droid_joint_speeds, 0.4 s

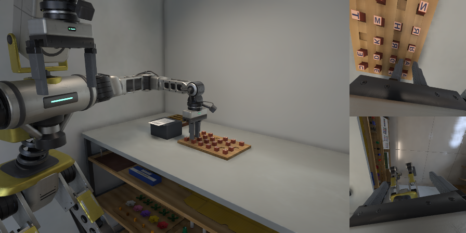R joints 151 36 -108 104 -39 99 -116, 313 -135 336, 0 0 -100, 0 -100 0, 110. L joints 105 90 -107 105 -91 88 -3, 353 463 47, 0 0 -100, -32 -95 0, 25. Torso joints 293. Base. Camera 724 -477 396, -43 87 -25, 89 45 0

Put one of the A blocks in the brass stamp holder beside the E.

[0.00, 0.00, 0.00, 0.00, 0.00, 0.00, 0.00, 0.00, -0.07, -0.01, -0.04, -0.01, -0.03, -0.11, 0.00, 0.78, 0.000, 0.000, 0.000, 0.000]
